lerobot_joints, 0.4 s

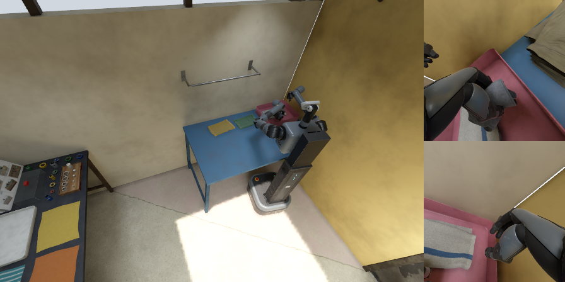R joints 43 39 -17 94 30 -92 37, 682 -283 226, 0 0 -100, 98 -19 0, 32, tips 17 22 124, 26 71 125, 6 71 125, -15 71 121. L joints 59 12 -52 79 64 -65 -16, 569 -162 86, 0 0 -100, -19 98 0, 26, tips 17 -23 124, 25 -66 125, 6 -66 125, -14 -60 121. Torso joints 628. Base. Camera -854 977 1469, 64 -16 -75, -19 -98 5
{"right_j1.pos": 43.5, "right_j2.pos": 39.3, "right_j3.pos": -16.8, "right_j4.pos": 94.5, "right_j5.pos": 30.1, "right_j6.pos": -92.3, "right_j7.pos": 36.8, "right_grip.pos": 33, "right_thumb_x.pos": 16.6, "right_thumb_y.pos": 22.4, "right_thumb_z.pos": 123.8, "right_index_x.pos": 25.7, "right_index_y.pos": 70.7, "right_index_z.pos": 124.8, "right_middle_x.pos": 5.6, "right_middle_y.pos": 70.7, "right_middle_z.pos": 125.0, "right_ring_x.pos": -14.7, "right_ring_y.pos": 71.1, "right_ring_z.pos": 120.7, "left_j1.pos": 58.8, "left_j2.pos": 12.4, "left_j3.pos": -52.0, "left_j4.pos": 78.8, "left_j5.pos": 64.5, "left_j6.pos": -65.3, "left_j7.pos": -16.0, "left_grip.pos": 27, "left_thumb_x.pos": 17.5, "left_thumb_y.pos": -23.5, "left_thumb_z.pos": 123.6, "left_index_x.pos": 25.2, "left_index_y.pos": -65.6, "left_index_z.pos": 124.8, "left_middle_x.pos": 5.6, "left_middle_y.pos": -66.3, "left_middle_z.pos": 124.7, "left_ring_x.pos": -13.7, "left_ring_y.pos": -60.2, "left_ring_z.pos": 121.5, "t1.pos": 627.8, "forward.pos": 0.0, "left.pos": 0.0, "turn_left.pos": 0.0}

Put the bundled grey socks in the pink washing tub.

{"right_j1.pos": 43.5, "right_j2.pos": 39.3, "right_j3.pos": -16.8, "right_j4.pos": 94.5, "right_j5.pos": 30.2, "right_j6.pos": -92.3, "right_j7.pos": 36.8, "right_grip.pos": 33, "right_thumb_x.pos": 17.0, "right_thumb_y.pos": 22.9, "right_thumb_z.pos": 123.2, "right_index_x.pos": 25.6, "right_index_y.pos": 70.9, "right_index_z.pos": 125.3, "right_middle_x.pos": 5.6, "right_middle_y.pos": 71.0, "right_middle_z.pos": 125.1, "right_ring_x.pos": -15.1, "right_ring_y.pos": 71.0, "right_ring_z.pos": 120.8, "left_j1.pos": 56.7, "left_j2.pos": 11.1, "left_j3.pos": -53.7, "left_j4.pos": 75.8, "left_j5.pos": 63.4, "left_j6.pos": -62.1, "left_j7.pos": -18.3, "left_grip.pos": 23, "left_thumb_x.pos": 16.4, "left_thumb_y.pos": -25.2, "left_thumb_z.pos": 123.9, "left_index_x.pos": 25.3, "left_index_y.pos": -64.4, "left_index_z.pos": 124.6, "left_middle_x.pos": 5.6, "left_middle_y.pos": -65.4, "left_middle_z.pos": 124.6, "left_ring_x.pos": -13.8, "left_ring_y.pos": -59.3, "left_ring_z.pos": 121.2, "t1.pos": 627.8, "forward.pos": -0.1, "left.pos": 0.0, "turn_left.pos": 0.0}
